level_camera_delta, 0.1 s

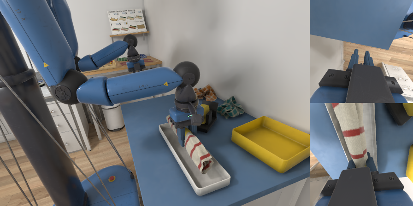R 74 344 423, 0 100 0, 96 0 29, 28. L -116 266 889, 8 100 2, -96 8 -28, 21. Base. Camera 397, -4 42 91, 100 10 0

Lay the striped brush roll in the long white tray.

R500501500500500500494 L500500500
